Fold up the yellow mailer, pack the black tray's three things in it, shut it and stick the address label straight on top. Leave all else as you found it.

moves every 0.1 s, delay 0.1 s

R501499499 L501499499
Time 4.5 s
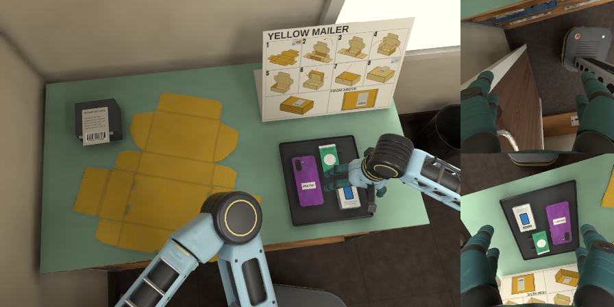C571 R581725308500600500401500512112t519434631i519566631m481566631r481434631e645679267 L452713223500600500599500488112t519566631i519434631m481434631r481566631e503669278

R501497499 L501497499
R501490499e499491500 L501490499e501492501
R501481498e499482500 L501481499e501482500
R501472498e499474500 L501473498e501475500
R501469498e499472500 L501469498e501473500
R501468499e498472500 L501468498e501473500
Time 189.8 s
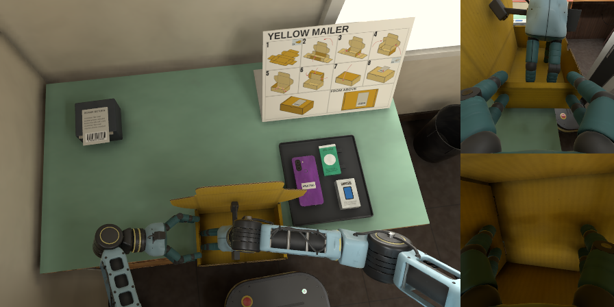C571 R501768278479598506598521505112t519436632i519566631m481569630r481438631e588708263 L479756279591540508508501400078t519547631i519453631m481450631r481551631e462713208

Rm500474507r500478490 Lm500505501
Rt500492497 L506501500m500506501r500495501
Rt500492497m500474507r500478489 L505504500
Rt500492497m500474507r500478489 L505508499m500507501r500494501
Rt500492497m500474506r500477488 L505510499m500508501r500493501
Rm500474506 L505511499r500493501
Rm500474506 L505511500r500493501
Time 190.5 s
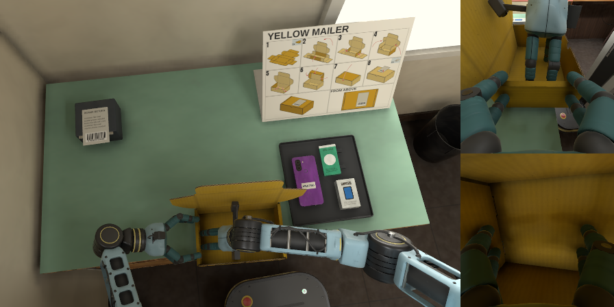C571 R502768279479598506598521504112t519434631i519566631m481567631r481436632e588707263 L479757279591540507508501400078t519547631i519453631m481451631r481549631e462713209

Rm500474506r500477487 L505510500m500507501r500493501
L505509499m500507501
Rt500493496
Rr500477487 L505508499r500493501
Lt498500500
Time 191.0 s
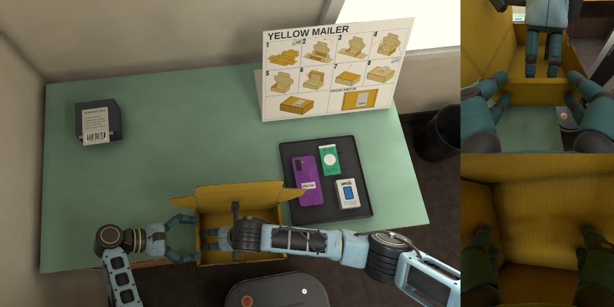C571 R502768278479598506598521504112t519433631i519566631m481566631r481435632e588707263 L479758279592539508508502400078t520547631i519453631m481453631r481548631e462713210

Li500500499
Rr500477486 Lr500493501
R493502500t500495498 L506508500r500492502 B500501500
R496502500r500477486 L509508500t497500500 B500503500
R499502501 L512508501i500499500 B500507500
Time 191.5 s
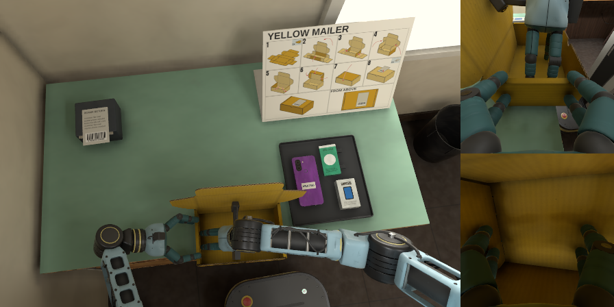C571 R502768278479598506598521504112t519433630i519566631m481565631r481435631e588707263 L479758279592540507507501400078t520547631i519453631m481453631r481548631e462713210

R503503502 L516508501 B500510500
R505503502m500478505 L518508501 B500512500
R506503502r500476486 L519508502t496500500 B500513500
R506503503t499494498m500479505r500475486 L519508502 B500513500
R505503502 L517508502r500492501 B500511500
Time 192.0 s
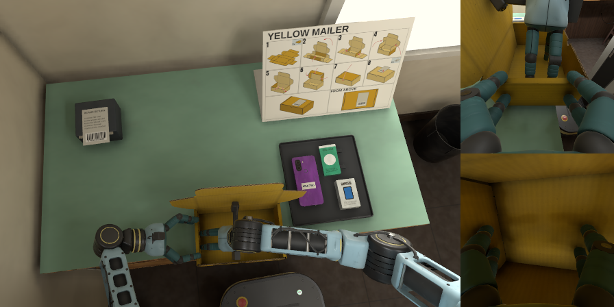C571 R501767278478597506598521504112t519434631i519566631m481563632r481436631e588709263 L479758279591540507507501400078t520547631i519453631m481453631r481548631e458714209

R503504502m500481504 L515508501t496501500 B500509501
R500504502t500494497r500474485 L512508501 B500506500
R497504501m500486503
R495504501m500488503r500474485 L507508500t496501500
Rm500490502 L507508500i500500501
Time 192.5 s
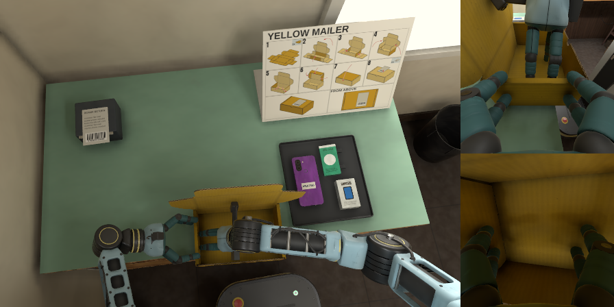C571 R501767278478597506598522504112t518434631i519566631m481559633r481435632e588710263 L478759278591540507507501400078t519547631i519453631m481454631r481547631e456715208

Rm500492502r500474484
Rt501495498m500494502r500474484
Rm500495502
Rm500497502r500473484 L507508500499500499500t495501500
Rm500498501 Lm500505502
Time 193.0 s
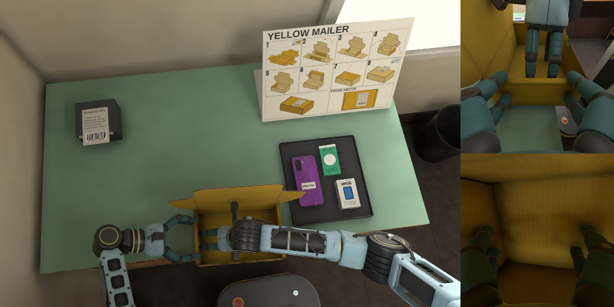C571 R501767278478597506598521504112t518434631i519566631m481558633r481435631e588710263 L478759278592540507507501400078t519547631i519453631m481453631r481547631e456715207

Rm500500501
Rt501495498m500501500r500472483
Rm500503500 Lt495502499
Rm500504499 Li500500499m500504501
Rm500505498r500471481
R495504501501502505500m500507497 L507508500
R495500501501504504500t501494497m500508497r500470480e502507490 L504507499
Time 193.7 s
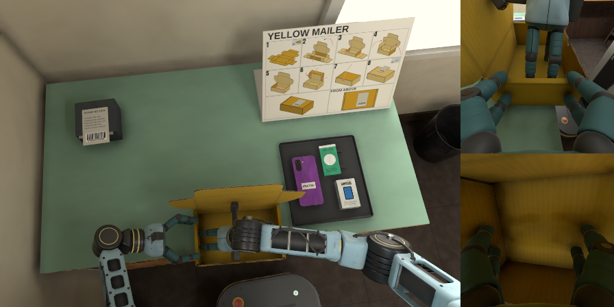C571 R501767278478597506597522504112t518434631i519566631m481559633r481436632e588710263 L478758278591540507508501400078t519547631i519453631m481454631r481547631e456715207

R496496504501505503500m500509497e500508486 L503507502
R496496514m500510496e498507486 L502507510
R496496524501502504500m500508497r500470481e496503491 L503507520499498499500
R496498532501500503500e493500495 L505507528499497499500m500502500
R497498536501499502500t500499499m500502499e491497499 L506507532499496499500
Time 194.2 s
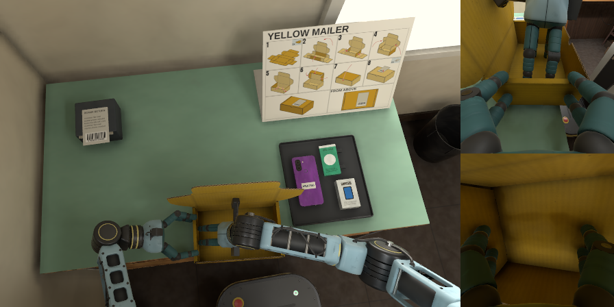C571 R501767284477597507597523502112t519430629i519566631m481569630r481432630e587712259 L477758283592539508508500400078t518548631i519454631m481455632r481548631e456715212

R497498535501498502500t500501501m500500501r500474482 L507507531i500498500m500501500
R497498530t500503502m500499501r500474483 L507507527500497500500r500491502
R497498520t499504502m500497501r500475483 L507507518500497500500t495499499i500497500m500500501
Rm500496501r500476484 Lm500499500r500490501
Rr500476485 Lr500490502
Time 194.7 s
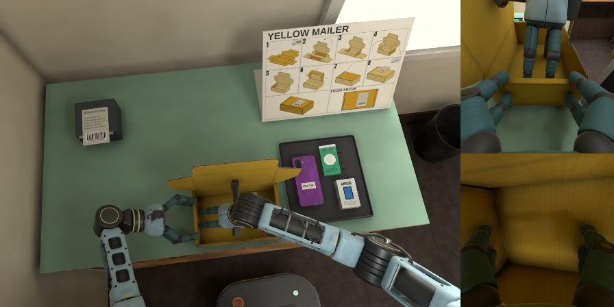C571 R501767294476597507597523505112t519433631i519566631m481568631r481431629e585710261 L477758292591540510511500401078t518549631i519454631m481455631r481549631e456714220

Rr500477485 Lt496498500i500496500r500489502
Rm500498500r500477486 Lm500498500
Rm500499500r500478486 Lt497496500i500501500m500502500r500489501
R501495501500504502500 L501501501500500499500t499487500i500512500m500512500r500486500
R507491501500507502500m500501500 L495493500500501499500t500487500r500487500
R516491499501506498500r500479487 L491487499500502499500t500487500i500512500
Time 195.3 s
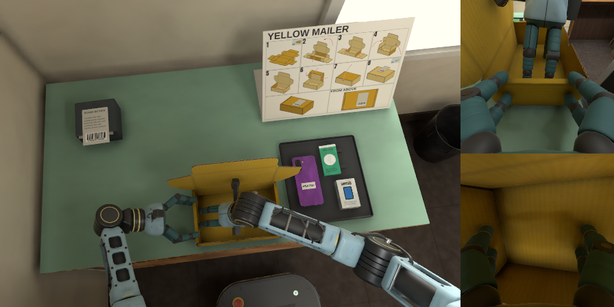C571 R501766294476597507597524505112t518434631i519566631m481565631r481431630e585711261 L477758292591540509510500401077t518547631i519454631m481455631r481548631e456714221

R524495497503503493500r500485490e510508491 L489484498t500489500i500511500m500510500r500488500
R529500494505498488500r500495497e506506492 L489485496t500495500i500505500m500505500r500495500
R530505493506495484500r500515509 L489488496t500496500i500505500m500504500r500495500
R525508494506494483500r500520512 L488489497500500501500t500493499i500511498m500511498r500489498
R519511496505495485500r500519510 L487489499500500502500t500499500i500501500m500501500r500499500
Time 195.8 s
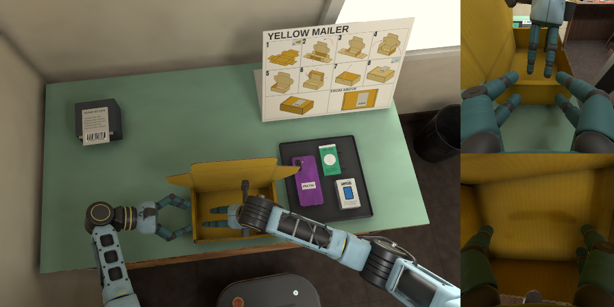C571 R511765293488598512599512504112t518434631i519566631m481566631r481418623e589713258 L472753292592539508508500400046t518531631i519469631m481469631r481533631e453712221

R512512498503496490500 L486487502499499506500i500499500r500499500
R507513499 L486485504499498512500t500502501i500497501r500502501
R504513499r500503501 L486484506498497518500m500498500
R502513499 L487484508497496522500
R501510499r500501501 L488485510497496524500
